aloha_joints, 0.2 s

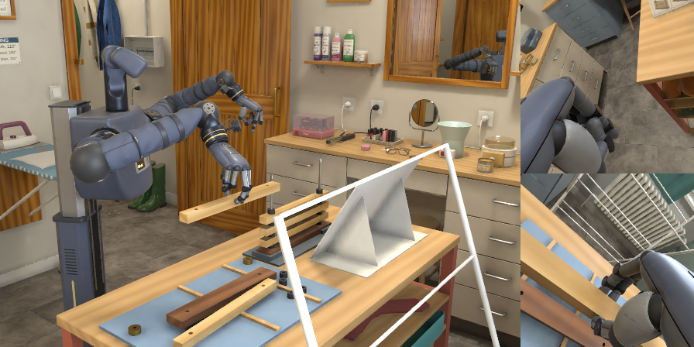R joints 113 69 -92 112 66 -100 64, 505 -398 261, -7 -13 -99, 85 -52 1, 22, tips 15 28 124, 23 66 125, 6 66 125, -10 42 56, -22 42 51. L joints 72 97 -44 119 91 -77 23, 422 430 274, 3 0 -100, -100 3 -3, 0, tips 21 -44 80, 17 -47 124, 6 -44 74, -10 -40 66, -22 -39 60. Torso joints 676. Base. Camera 760 -1720 687, -14 96 -26, 99 14 0
[1.255, 1.692, -0.767, 2.070, 1.588, -1.352, 0.400, 0.00, 0.021, -0.044, 0.080, 0.017, -0.047, 0.124, 0.006, -0.044, 0.074, -0.010, -0.040, 0.066, -0.022, -0.039, 0.060, 1.970, 1.207, -1.597, 1.951, 1.159, -1.743, 1.123, 0.23, 0.015, 0.028, 0.124, 0.023, 0.066, 0.125, 0.006, 0.066, 0.125, -0.010, 0.042, 0.056, -0.022, 0.042, 0.051, 0.676, 0.000, 0.000, 0.000]

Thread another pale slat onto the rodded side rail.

[1.254, 1.692, -0.768, 2.068, 1.588, -1.351, 0.399, 0.00, 0.021, -0.044, 0.080, 0.017, -0.049, 0.125, 0.006, -0.043, 0.075, -0.010, -0.040, 0.066, -0.022, -0.039, 0.060, 2.025, 1.067, -1.602, 1.935, 1.230, -1.822, 1.220, 0.08, 0.017, 0.054, 0.115, 0.022, 0.052, 0.121, 0.006, 0.054, 0.120, -0.011, 0.043, 0.056, -0.022, 0.042, 0.051, 0.676, 0.000, 0.000, 0.000]
